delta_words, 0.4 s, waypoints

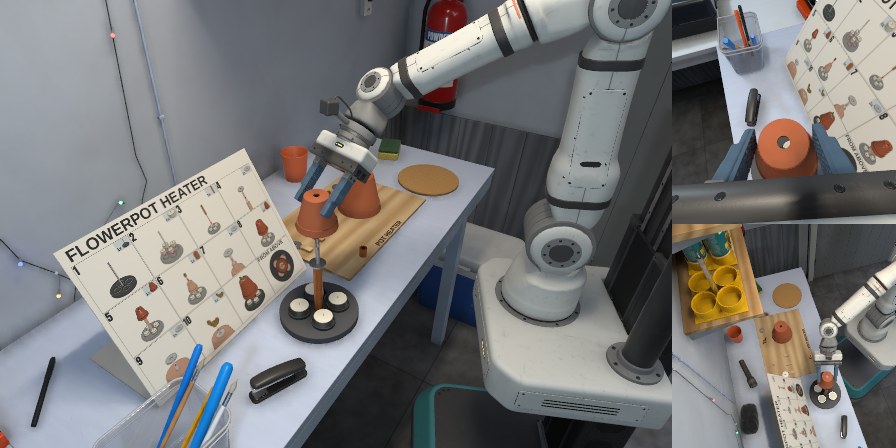R -38 440 695, -53 70 -48, -68 -1 73, 57. Camera 1500, 0 57 82, 100 0 0

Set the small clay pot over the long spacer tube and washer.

R down 61 near 18 tipaway 0 close 9
